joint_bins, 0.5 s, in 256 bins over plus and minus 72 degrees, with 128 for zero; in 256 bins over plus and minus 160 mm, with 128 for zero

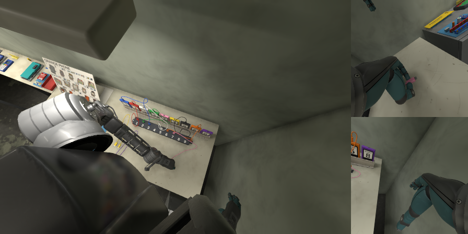R joints -54 12 4 142 5 -52 9, 251 -266 257, -1 0 -100, 100 0 -1, 96, tips 15 -12 123, 21 106 124, 4 106 125, -13 107 122. L joints -6 35 -75 94 -23 -22 40, 127 32 24, -1 -5 -100, -53 85 -3, 1, tips 18 -34 106, 18 -57 108, 7 -44 64, -10 -41 57. Torso joints 695. Base. Camera 191 42 971, 19 25 -95, 80 -59 0

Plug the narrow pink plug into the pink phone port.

128 128 128 128 128 128 128 255 128 128 128 128 128 128 128 128 128 128 128 128 111 136 137 154 93 100 124 0 128 128 128 128 128 128 128 127 127 128 127 127 128 128 128 128
